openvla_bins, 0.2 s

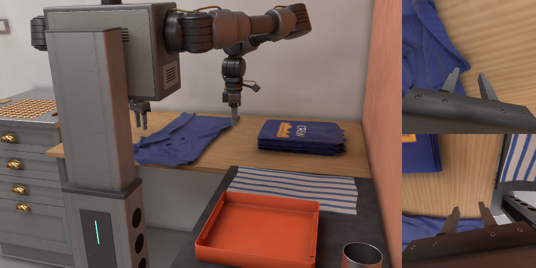R 130 -52 1554, 4 94 34, -5 34 -94, 44. L -277 -38 1855, 4 95 31, -65 -21 73, 44. Base. Camera 628, -4 -94 -33

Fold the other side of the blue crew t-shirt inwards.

128 128 128 128 128 128 102 129 128 129 128 125 127 103 128 128 128
